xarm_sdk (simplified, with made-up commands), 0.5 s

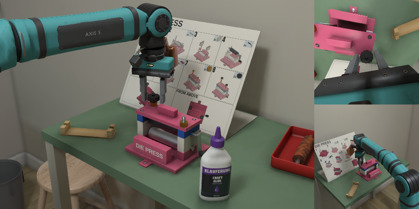R 650 -311 139, 0 0 -100, -13 99 0, 45. Camera -274 -767 578, 82 40 -41, 43 -90 -1
arm.set_servo_cartesian([650.3, -310.6, 139.2, -179.8, -0.2, -172.5])
arm.set_gripper_position(345)

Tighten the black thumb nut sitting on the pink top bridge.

arm.set_servo_cartesian([650.5, -311.2, 139.5, -179.8, -0.2, -165.3])
arm.set_gripper_position(206)
